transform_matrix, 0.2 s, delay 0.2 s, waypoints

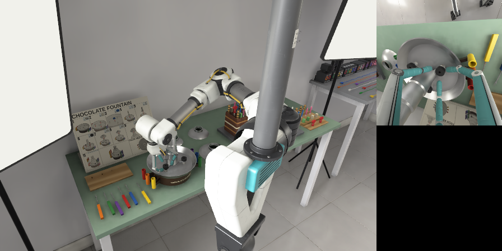R 499 -161 101, 12 -37 -92, 71 68 -18, 42, tips 0 -29 199, 21 15 199, -24 14 199. Base. Camera -228 483 907, 57 -63 -52, -74 -67 1
matrix: -0.694 0.710 0.122 0.499 0.633 0.681 -0.367 -0.161 -0.344 -0.178 -0.922 0.101; gripper: 0.042; thumb: 0.000 -0.029 0.199; index: 0.021 0.015 0.199; middle: -0.024 0.014 0.199
base: 0.000 0.000 0.000

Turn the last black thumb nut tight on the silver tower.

matrix: -0.722 0.680 0.126 0.495 0.603 0.708 -0.368 -0.160 -0.340 -0.190 -0.921 0.101; gripper: 0.043; thumb: 0.000 -0.028 0.199; index: 0.024 0.014 0.199
base: 0.000 -0.001 0.000
